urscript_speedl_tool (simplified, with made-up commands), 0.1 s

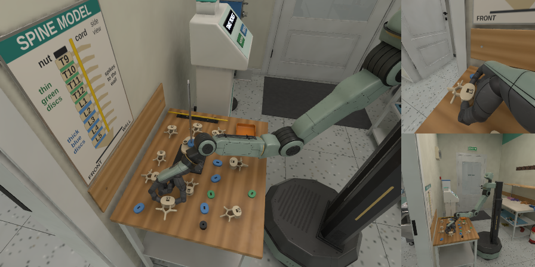R -128 770 405, -7 81 -58, -100 -3 8, 30, tips 21 22 132, 22 90 133, 8 54 76, -14 51 67. Base. Camera 825, -1 71 71, 100 1 0

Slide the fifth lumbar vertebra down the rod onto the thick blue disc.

speedl(in_tool([0.000, 0.000, 0.000, 0.00, 0.00, 0.00]), a=5)
rq_move(222)
set_thumb([0.000, 0.000, 0.000])
set_index([0.000, 0.000, 0.000])
set_middle([0.000, 0.000, 0.000])
set_ring([0.000, 0.000, 0.000])
set_base([-0.162, 0.000, 0.00])
